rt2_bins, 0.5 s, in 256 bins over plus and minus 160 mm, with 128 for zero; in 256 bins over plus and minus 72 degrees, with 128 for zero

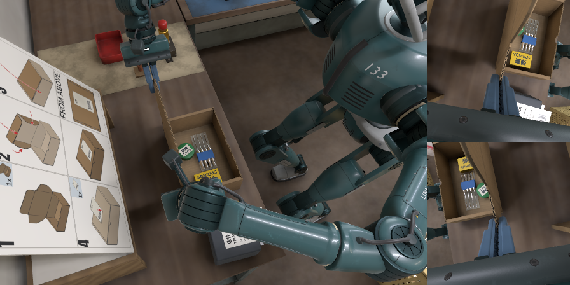R 573 -157 939, 0 46 -89, 100 0 0, 3. L 573 147 943, 0 -45 -89, -100 0 1, 2. Base. Camera 622 376 1591, -19 -44 -88, -94 33 4

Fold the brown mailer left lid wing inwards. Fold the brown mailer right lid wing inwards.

0 121 129 129 128 128 107 252 121 127 129 128 128 148 255 128 128 128
